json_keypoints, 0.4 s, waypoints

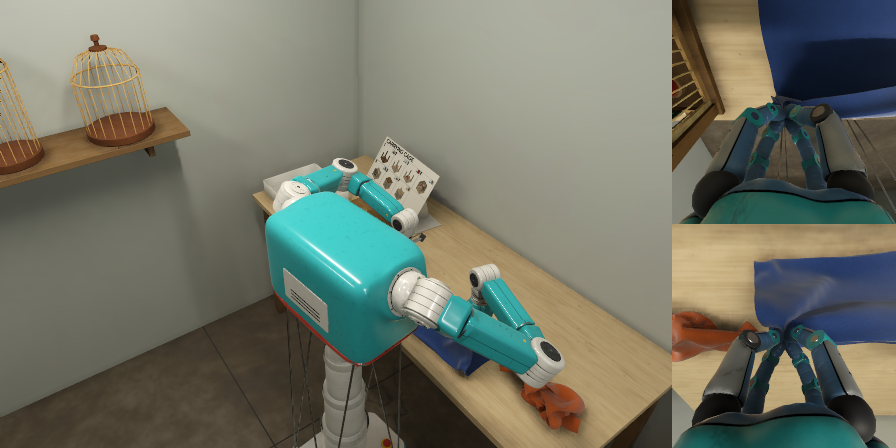R 333 -240 152, 0 0 -100, 78 63 0, 6, tips 0 -9 123, 8 0 123, 0 11 123, -6 0 123. L 359 102 154, 0 0 -100, 62 -79 0, 2, tips 0 10 122, 6 0 123, 0 -6 123, -10 0 123. Base. Camera -672 -812 1353, 51 63 -59, 77 -64 -2
{"right": {"points": [332.4, -239.5, 272.2, 322.4, -248.1, 152.2, 342.9, -231.7, 152.2], "thumb": [0.0, -8.5, 123.5], "index": [8.4, 0.0, 123.0], "middle": [0.0, 11.1, 123.4], "ring": [-5.7, 0.0, 122.8]}, "left": {"points": [359.2, 102.2, 273.6, 366.1, 93.5, 153.6, 352.4, 110.9, 153.6], "thumb": [0.0, 9.7, 122.3], "index": [6.4, 0.0, 122.5], "middle": [0.0, -5.9, 123.1], "ring": [-10.5, 0.0, 122.9]}, "base": [0.0, 0.0, 0.000]}

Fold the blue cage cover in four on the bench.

{"right": {"points": [363.8, -243.4, 243.2, 356.5, -250.1, 123.2, 372.1, -237.6, 123.2], "thumb": [0.0, 14.8, 106.6], "index": [-20.8, 0.0, 98.8], "middle": [0.0, -21.6, 97.9], "ring": [23.3, 0.0, 98.0]}, "left": {"points": [391.6, 99.0, 243.9, 398.2, 91.1, 123.9, 385.8, 106.8, 123.8], "thumb": [0.0, -10.5, 108.5], "index": [-22.6, 0.0, 98.4], "middle": [0.0, 23.7, 97.4], "ring": [20.2, 0.0, 99.0]}}
